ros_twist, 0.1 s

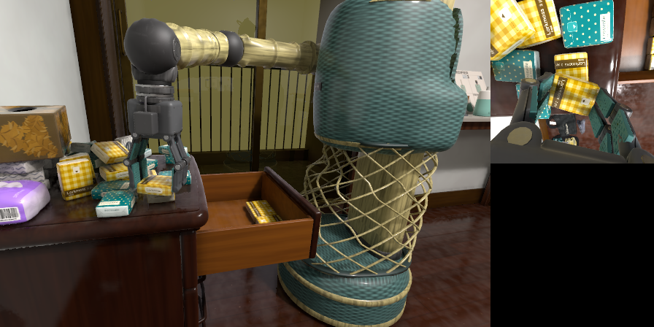R 687 458 699, 3 -1 -100, -98 22 -3, 68. Base. Camera 580 924 872, -12 -95 -29, -99 12 3

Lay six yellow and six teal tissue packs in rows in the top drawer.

twist: {linear: {x: -0.001, y: 0.000, z: 0.092}, angular: {x: 0.00, y: 0.00, z: 0.00}}
gripper: {position: 0.067}
cmd_vel: {linear: {x: 0.000, y: 0.000}, angular: {z: 0.00}}
